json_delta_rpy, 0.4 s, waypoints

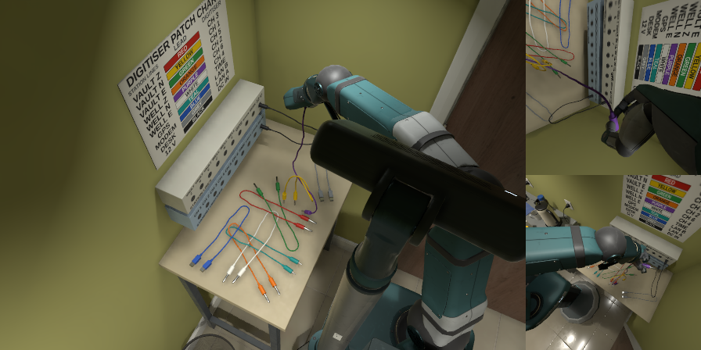R 446 455 1274, 72 -1 -69, -27 92 -30, 2, tips 19 35 106, 18 57 108, 7 45 62. Base. Camera -254 192 2004, 49 29 -82, 46 -89 -4

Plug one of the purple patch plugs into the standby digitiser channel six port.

{"arm": {"position": {"x": 0.1, "y": -0.1, "z": 0.1}, "rotation": {"roll": -0.1, "pitch": -0.1, "yaw": -0.1}, "grip": 0.00, "thumb": {"thumb_x": 1.8, "thumb_y": 16.6, "thumb_z": -9.1}, "index": {"index_x": 4.0, "index_y": -16.0, "index_z": -10.9}, "middle": {"middle_x": 0.0, "middle_y": 0.0, "middle_z": -0.1}}}
